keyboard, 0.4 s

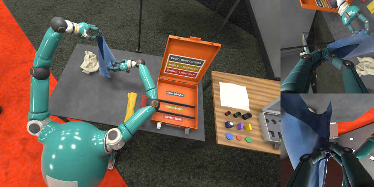R -183 869 674, -93 34 11, -12 0 -99, 0, tips 0 -2 145, 12 1 146, -12 4 146. L -223 625 722, 61 63 49, -48 78 -40, 0, tips 0 1 145, 12 -2 146, -12 -6 147. Base. Camera 1124, 4 89 46, 100 -5 0

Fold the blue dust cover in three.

-
